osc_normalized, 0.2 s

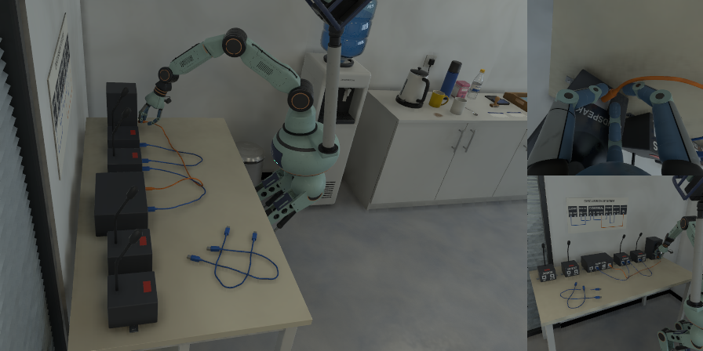R 624 -233 799, 40 -1 -91, -8 100 -5, 26, tips 0 -20 147, 18 11 147, -18 11 147. Base. Camera 838 1740 1821, -34 -77 -54, -94 31 14

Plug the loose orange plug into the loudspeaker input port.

[0.004, 0.005, -0.012, 0.003, -0.020, -0.014, 0.64, 0.000, 0.000, 0.000, 0.000, 0.000, 0.000, 0.000, 0.000, 0.000, 0.000, 0.000, 0.000]
